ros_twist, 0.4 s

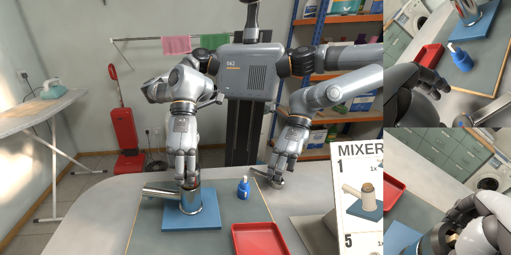R 667 -68 152, 1 0 -100, 97 23 1, 50, tips 17 14 124, 27 81 125, 6 80 125, -13 40 61. L 484 153 68, 2 0 -100, -96 29 -2, 82, tips 17 3 124, 28 -95 125, 6 -96 125, -13 -40 66. Base. Camera 985 70 453, -82 -33 -46, -35 94 -4

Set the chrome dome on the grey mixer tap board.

right_twist: {linear: {x: 0.001, y: -0.024, z: 0.124}, angular: {x: 0.00, y: 0.00, z: 0.00}}
right_gripper: {position: 0.036}
right_thumb: {thumb_x: 0.000, thumb_y: 0.000, thumb_z: 0.000}
right_index: {index_x: 0.000, index_y: 0.000, index_z: 0.000}
right_middle: {middle_x: 0.000, middle_y: 0.000, middle_z: 0.000}
right_ring: {ring_x: 0.000, ring_y: 0.003, ring_z: -0.006}
left_twist: {linear: {x: 0.024, y: -0.028, z: 0.063}, angular: {x: 0.00, y: 0.00, z: 0.23}}
left_gripper: {position: 0.082}
left_thumb: {thumb_x: 0.000, thumb_y: 0.000, thumb_z: 0.000}
left_index: {index_x: 0.000, index_y: 0.000, index_z: 0.000}
left_middle: {middle_x: 0.000, middle_y: 0.000, middle_z: 0.000}
left_ring: {ring_x: 0.000, ring_y: 0.000, ring_z: 0.000}
cmd_vel: {linear: {x: 0.000, y: 0.000}, angular: {z: 0.000}}
